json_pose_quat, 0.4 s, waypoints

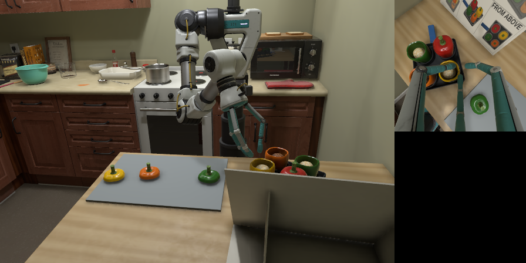R 583 20 133, 41 34 -85, 22 -94 -27, 28, tips 0 -20 199, 17 10 200, -18 10 200. Base. Camera 1356 -89 544, -91 -7 -40, -5 100 -4
{"arm": {"position": [0.583, 0.020, 0.133], "rotation": [0.158, -0.958, -0.076, -0.227], "gripper": 0.028, "thumb": [0.000, -0.020, 0.199], "index": [0.017, 0.010, 0.200], "middle": [-0.018, 0.010, 0.200]}, "base": [0.000, 0.000, 0.000]}

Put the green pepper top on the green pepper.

{"arm": {"position": [0.534, -0.117, 0.093], "rotation": [0.157, -0.956, -0.034, -0.244], "index": [0.018, 0.010, 0.200], "middle": [-0.017, 0.011, 0.200]}}
